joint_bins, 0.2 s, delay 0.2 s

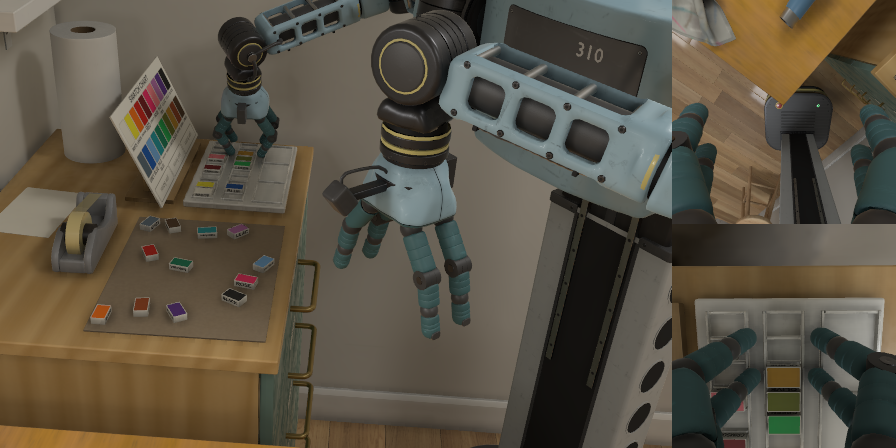R joints 98 125 -117 109 -118 80 29, 172 -622 834, -19 -24 -95, -78 62 0, 40, tips 19 -28 131, 19 28 131, -19 28 131, -19 -28 131. L joints 96 35 -84 106 -82 98 -18, 431 93 1027, 0 0 -100, 0 -100 0, 112, tips 19 66 131, 19 -66 131, -19 -66 131, -19 66 131. Torso joints 684. Base. Camera 872 551 1446, -54 -68 -49, -80 59 6

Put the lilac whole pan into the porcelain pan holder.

128 131 140 146 129 141 121 93 128 128 128 128 128 128 128 128 128 128 128 128 128 128 128 128 128 128 128 255 128 128 128 128 128 128 128 128 128 128 128 128 128 128 128 128
